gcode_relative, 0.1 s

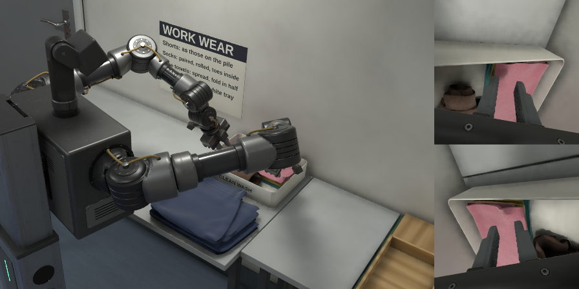R 712 -207 837, 49 24 -84, -83 -17 -53, 24. L 659 19 836, 55 -3 -84, 83 17 53, 24. Base. Camera -455 -1089 1847, 59 61 -54, 74 -67 5

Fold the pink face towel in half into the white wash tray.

T1 G91 G1 X-4.5 Y-0.9 Z13.3 A0.0 B0.0 C0.0 S29.8
T2 G91 G1 X-4.4 Y-1.4 Z13.6 A0.0 B0.0 C0.0 S29.6
